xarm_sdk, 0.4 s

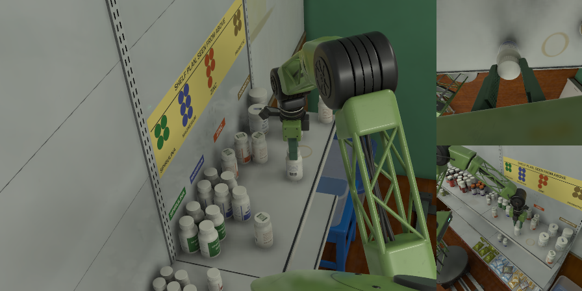R 856 -138 84, 0 0 -100, 86 -52 0, 36. Base. Camera -299 449 1145, 75 -24 -61, -38 -92 -11
arm.set_servo_cartesian([855.9, -137.9, 83.7, -179.8, 0.1, 58.8])
arm.set_gripper_position(293)
base.move(0.0, 0.0, 0.0)

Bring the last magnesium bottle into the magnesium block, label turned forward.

arm.set_servo_cartesian([855.5, -135.8, 100.9, -179.9, -0.1, 65.2])
arm.set_gripper_position(245)
